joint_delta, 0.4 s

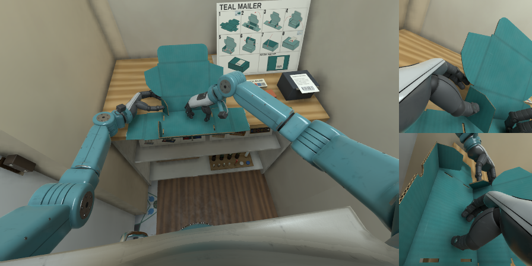R joints 50 18 -49 71 58 -60 -31, 552 -66 858, 4 -2 -100, 46 89 0, 47, tips 15 16 124, 21 78 125, 4 78 125. L joints 36 6 -9 50 90 -40 -10, 628 84 889, 12 -94 -31, -99 -13 -1, 44, tips 14 -17 125, 21 -76 125, 4 -76 125. Torso joints 352. Base. Head -8 57. Camera 121 -9 1395, 55 -8 -83, -14 -99 0

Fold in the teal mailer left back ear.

R499494493482492501498504t500499500i500505501m500500500 L592440535315541508367502t501501500i500500500m500500500 B500500500 E501500
